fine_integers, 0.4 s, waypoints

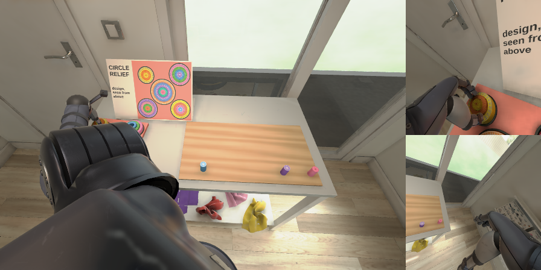R 499 -100 450, 0 0 -100, 100 0 0, 96, tips 15 -12 123, 21 106 124, 4 106 125, -13 107 122, -28 104 102. L 96 845 70, 8 2 -100, 9 -100 -1, 42, tips 15 -18 125, 24 -74 126, 6 -75 125, -10 -41 62, -22 -39 56. Base. Head 49 52. Camera 99 57 712, 40 47 -79, 76 -66 0
49856,-10029,44983,22214,22212,-9,9600,1496,-1194,12309,2111,10564,12424,395,10617,12530,-1254,10667,12163,-2815,10435,10223,9605,84511,7016,-31196,-1445,-1233,4151,1503,-1783,12459,2387,-7416,12554,628,-7451,12506,-965,-4073,6238,-2153,-3936,5584,0,0,0,8557,9059

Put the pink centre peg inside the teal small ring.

49864,-9992,44959,22214,22213,-4,9600,1493,-1193,12310,2112,10562,12425,393,10616,12531,-1256,10666,12164,-2816,10434,10224,12919,81239,9316,-31169,-1391,-1241,4124,1501,-1882,12459,2384,-7431,12551,624,-7517,12500,-966,-4076,6502,-2153,-3936,5784,9,16,-12,8497,9059
